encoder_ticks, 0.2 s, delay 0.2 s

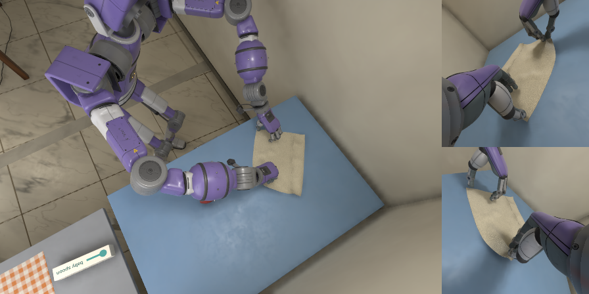R joints 109 41 -103 69 107 -29 -34, 652 -187 830, 13 -2 -99, 65 76 7, 0, tips 16 30 123, 20 44 123, 5 43 124, -12 47 122. L joints 120 18 -124 82 53 -32 70, 608 3 811, 2 -1 -100, -90 43 -3, 54, tips 15 -12 125, 21 -81 126, 4 -81 125, -13 -81 122. Torso joints 405. Base. Camera 560 -478 1785, -11 35 -93, 95 32 1
3288,2516,872,2838,3263,1713,1662,0,16,30,123,20,44,123,5,43,124,-12,47,122,3410,2249,633,2981,2648,1686,2841,54,15,-12,125,21,-81,126,4,-81,125,-13,-81,122,405,0,0,2048

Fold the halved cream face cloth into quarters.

3286,2513,874,2832,3266,1710,1657,0,16,38,121,20,39,122,5,43,123,-12,46,122,3375,2237,634,2943,2635,1702,2836,36,15,-18,125,21,-76,126,4,-76,125,-13,-76,122,405,0,0,2048
